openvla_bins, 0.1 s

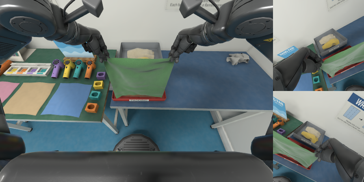R 140 -122 366, -21 52 83, 0 -84 54, 0, tips 18 50 124, 24 56 127, 5 35 117, -10 42 56, -22 42 51. L -122 -124 367, 21 53 82, 0 84 -54, 0, tips 17 -49 122, 26 -53 126, 5 -36 118, -10 -43 56, -22 -42 51. Base. Head 0 55. Camera 1373, 0 -54 -84

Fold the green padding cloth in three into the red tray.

128 131 126 128 128 128 1 128 128 128 128 128 128 128 128 128 128 128 128 128 128 128 128 132 126 128 128 128 0 128 128 128 128 128 128 128 128 128 128 128 128 128 128 128 128 128 128 128 128
